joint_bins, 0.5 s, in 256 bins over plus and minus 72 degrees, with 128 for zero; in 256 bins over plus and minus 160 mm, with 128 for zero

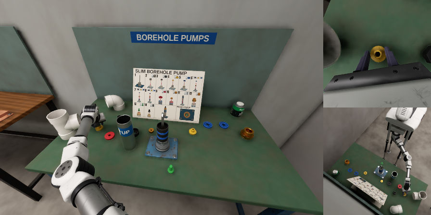R joints -64 76 77 48 120 62 -22, 846 511 37, 40 30 -86, 60 -80 0, 42. Torso joints 687. Base. Head 5 36. Camera 257 8 648, 80 7 -59, 9 -100 0

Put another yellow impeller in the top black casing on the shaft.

128 128 128 128 128 128 128 38 128 128 128 128 128 128
